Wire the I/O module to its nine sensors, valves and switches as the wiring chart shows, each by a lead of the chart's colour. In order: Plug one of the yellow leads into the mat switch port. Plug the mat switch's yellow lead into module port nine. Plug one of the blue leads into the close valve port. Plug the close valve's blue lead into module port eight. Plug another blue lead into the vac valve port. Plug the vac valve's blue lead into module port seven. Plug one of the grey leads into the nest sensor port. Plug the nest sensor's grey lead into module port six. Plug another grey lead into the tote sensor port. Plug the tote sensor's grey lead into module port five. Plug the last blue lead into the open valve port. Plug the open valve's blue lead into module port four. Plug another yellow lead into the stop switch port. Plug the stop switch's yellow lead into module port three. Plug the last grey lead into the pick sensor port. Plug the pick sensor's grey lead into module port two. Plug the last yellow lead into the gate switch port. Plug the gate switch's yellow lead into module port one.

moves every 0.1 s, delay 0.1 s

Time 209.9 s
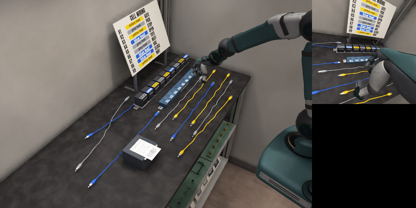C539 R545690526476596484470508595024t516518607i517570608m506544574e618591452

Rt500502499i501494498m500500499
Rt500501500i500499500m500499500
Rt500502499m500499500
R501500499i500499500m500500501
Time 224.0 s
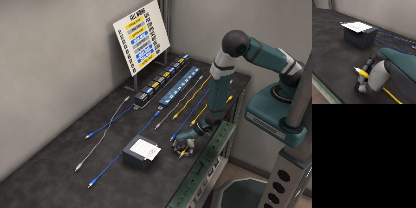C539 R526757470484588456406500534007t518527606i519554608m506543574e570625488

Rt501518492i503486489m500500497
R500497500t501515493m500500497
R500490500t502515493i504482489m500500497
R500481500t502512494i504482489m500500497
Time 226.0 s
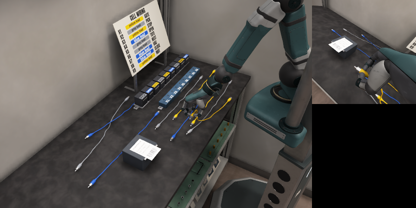C539 R540710492499596471407510536002t520533607i519555609m506545563e620586502

R532466546510495486500
R533466547509495487500
R534467548508496488500i504482487
R534467549507496489500
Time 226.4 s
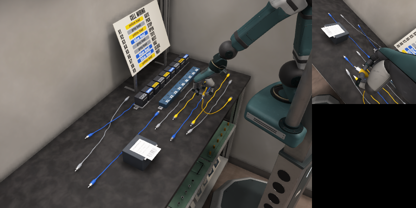C539 R553697509516597483408521532001t520533606i519555609m506545563e636583504

R534468550505497488500
R534468551504498487500
R534468552502499486500
R535468552500499486500
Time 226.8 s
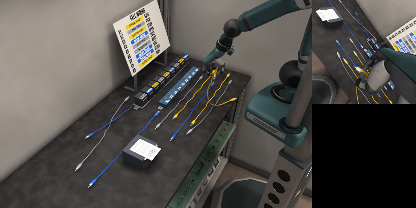C539 R569682531535593490412536531001t520533606i519555609m506545563e650584500

R537468552498499487500
R539467551498499489500
R541467548498499492500
R543467546499500494500
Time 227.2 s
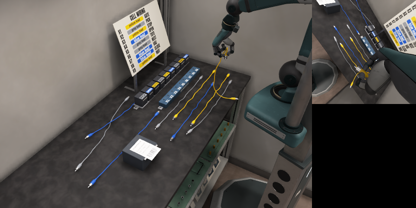C539 R582670548547587489418549530001t520533606i519555609m506545563e650584498

R544467545500500496500
R542469541500499497500
R528481526
R513493511
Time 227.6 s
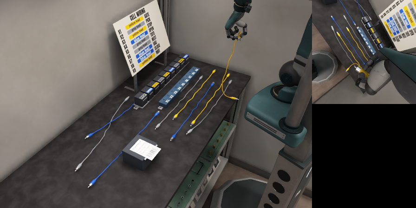C539 R599656565552585489420553530001t520533606i519555609m506545563e648584495

hold
Rt499512492i504483488m500500499
Rt499508495i503486492m500501499
Rt498504497i502490494
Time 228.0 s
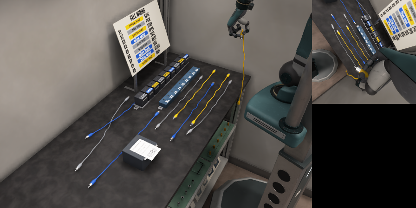C539 R600656566552584489420553529002t519533607i519555609m506545562e648584495

R501500502i502489494
R501500502500500500500i502489493
hold
hold
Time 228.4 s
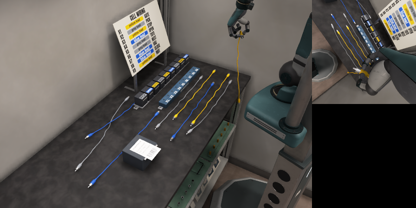C539 R600656567552584489421553529002t517533607i524555609m506546562e647584495

hold
Rt503504496
hold
hold
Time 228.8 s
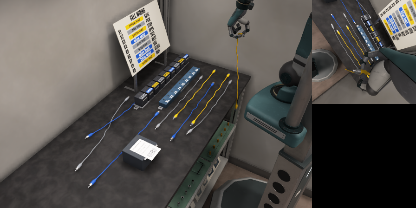C539 R600656567552584489421553529001t516533607i526553609m506546562e647584495

hold
Rt504505495
Ri495490493
hold
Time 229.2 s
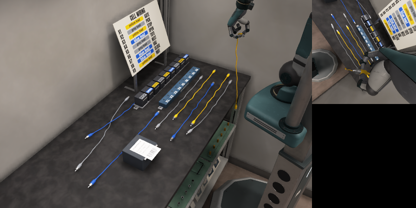C539 R600656567552584489421553529001t516533607i525554609m506546562e647584495

hold
Rt502504496i501490494
hold
hold
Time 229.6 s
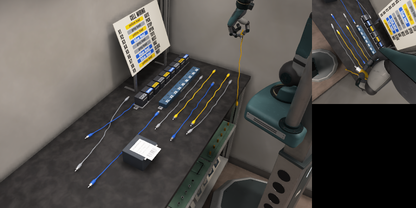C539 R600656567552584489421553529002t520533607i518555609m506546562e647584495

hold
hold
hold
hold
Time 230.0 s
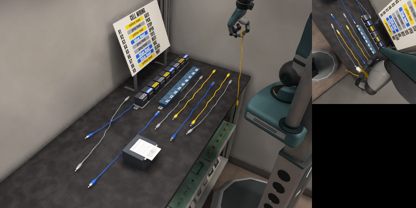C539 R600656567552584489421553529002t520533607i519555609m506546562e647584495

hold
hold
hold
hold
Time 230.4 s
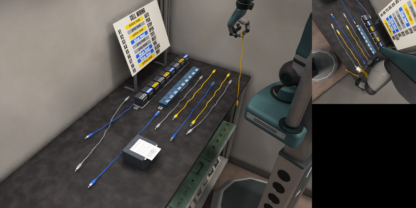C539 R600656567552584489421553529002t520533607i519555609m506546562e647584495

hold
R498475500
R496453499500499500500t498504496i502489494
R493453498500498500500t498505496
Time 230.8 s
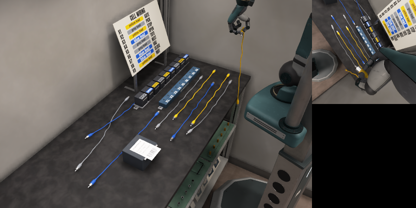C539 R599646567552585489420553529002t520533607i519555609m506546562e648584495

R489466497500496500500t499507495i503487492
R485482498499495500500t499509494i503485490
R484495497499495499500t500510493i504484489
R483500496500495500500t500509494i504484490
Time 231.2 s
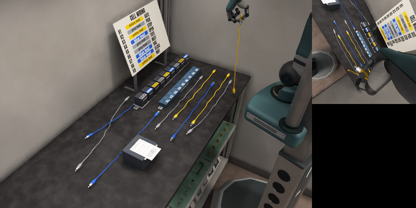C539 R594637565553584492419553523002t519533606i519555609m506546562e647583497

R483500496500495500500t499505496i502488493
R483500496500495500500t499504497i502489494
R483500496500495500500
R483500497500495500500
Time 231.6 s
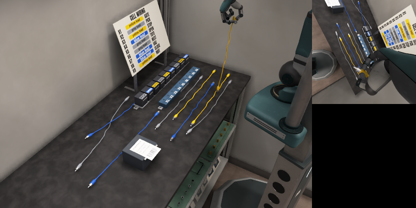C539 R587637564554584496417553517002t518533607i524555609m506546562e645583500

R483500496500495500500
R483500496500495500500
R484500496500496500500
R487500497500497500500t502505495i496490493
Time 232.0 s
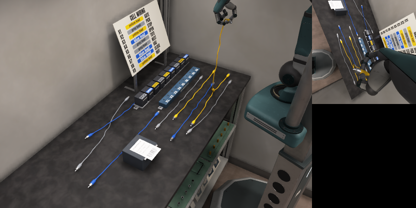C539 R580637563554584500416554511002t517533607i525554609m506546562e642583503

R491500498500497500500
R494500499
R497503502501500501500
R498516520504501504500
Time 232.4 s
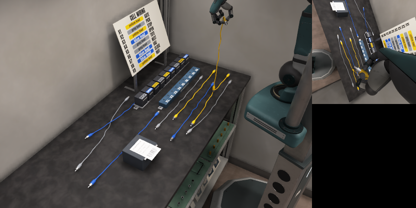C539 R577637562554584502416553509002t519533607i519555609m506546562e640583505

R498530539508502507500
R497537549510502508500t501505496
R497538550511501508500t501507495i503487492
R497539549512500508500t501509494i503485491
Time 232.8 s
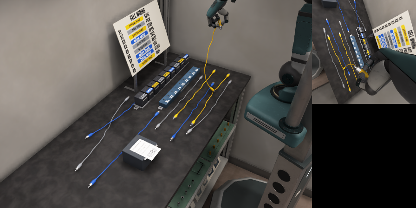C539 R575652581545589511411543517002t519533607i518555609m506546562e637583509

R495539549513499508500t501511493i504484490
R491540548514497507500t500512492i504483489
R486540547515495507500t500514491i504481487
R481540544516494507500
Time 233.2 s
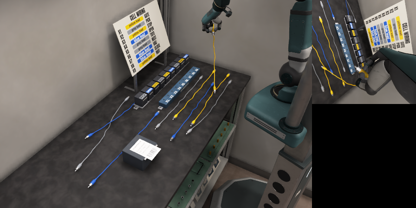C539 R570669602535589529407530521002t519533607i519555609m506546562e630585518

R477539542517493507500
R474539541518492506500i504482488
R473540540519492506500
R472540539519492506500
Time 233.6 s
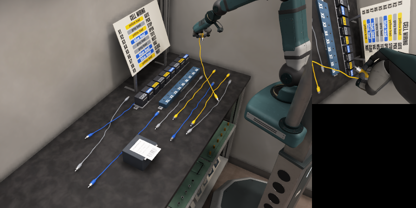C539 R559685621523581553403517516002t519533607i519555609m506546562e621591531

R472540539519493505500
R471540540519493505500
R471541540519494505500
R472541538519495504500
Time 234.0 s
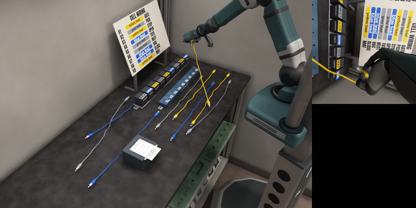C539 R546702639512566574401507510002t519533607i519555609m506546562e608604547

R474540536518495504500
R477537532515496503500
R481535527512497502500
R486531520508499502500i504482487
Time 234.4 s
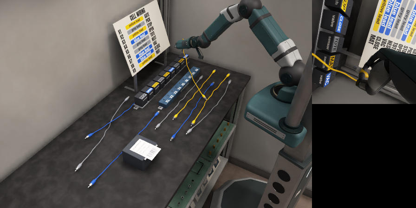C539 R537716652506550586400501506002t519533607i519555609m506546562e600618558

R490529515504499501500
R493527512502500500500
R495525510
R497515506t500512492i504483489
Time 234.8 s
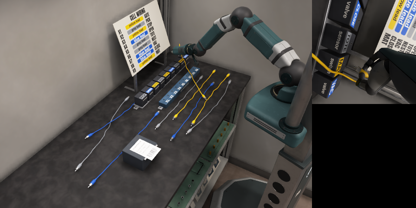C539 R533729660505546589400500506002t519533607i519555609m506546562e595635566

Rt499510493i503485490
Rt499506495i503488492
R500500499t498504496i502489493
Rt499504496
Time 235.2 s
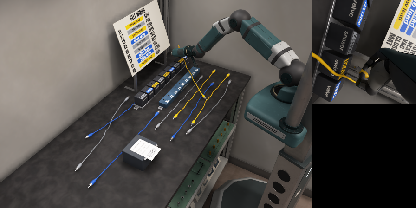C539 R533730660505545589400500506002t519533607i519555609m506546562e594637567

hold
hold
R499500500
hold
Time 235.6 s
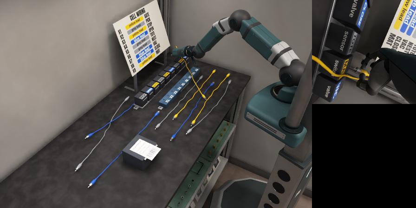C539 R533730660505545589400500506002t517533607i524554609m506546562e594637567

hold
hold
hold
hold
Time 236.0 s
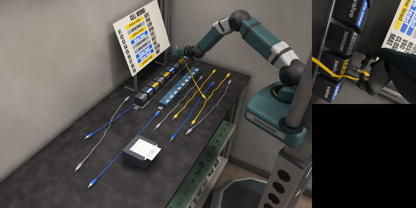C539 R533730660505545589400500506002t517533607i524554609m506546562e594637567

R499500501504500504500t502505496i497490494
R499500503507501507500
R498500505509501508500t502506495i496489493
R498499505509500507500t502505495
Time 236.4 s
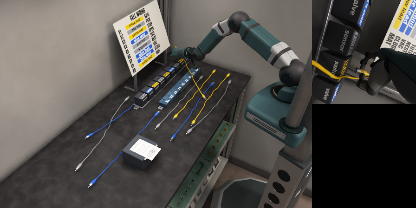C539 R532730661502538592401491506002t517533607i526554609m506546562e594640568

R499500502505500505500t503506495i496489493
R500500501502500502500t503505495i496489493
Ri498489493
Ri502490495
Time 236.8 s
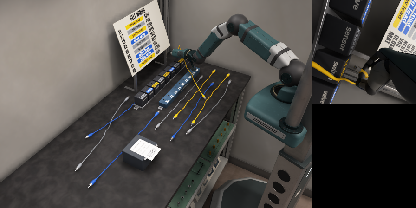C539 R532730662501534594401487506002t520533607i519555609m506546562e593643568

Ri501490494
hold
R500500499501499496500
R501500498501498492500
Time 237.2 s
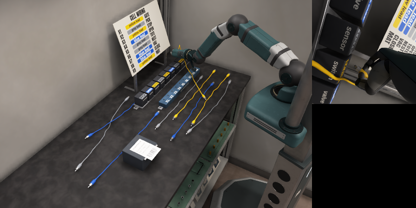C539 R532730662501533594401489505002t521533607i518555609m506546562e593643568

R501500498501498491500
R501500498501498491500t498505496
R501500499501498491500
R501500499501498491500
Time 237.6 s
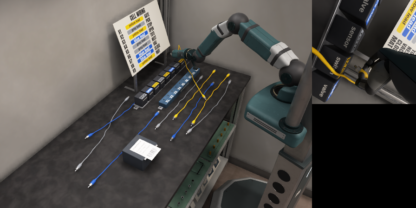C539 R532730661503531595400503502002t520533607i518555609m506546562e593640568

hold
hold
R500500500500500499500
hold
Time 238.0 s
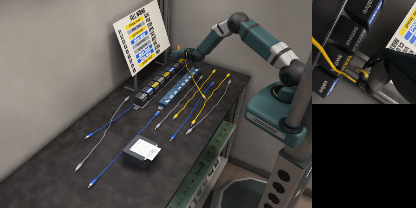C539 R532730661503531595400508500002t519533607i519555609m506546562e593640567

R500499500
hold
hold
hold
R500506499
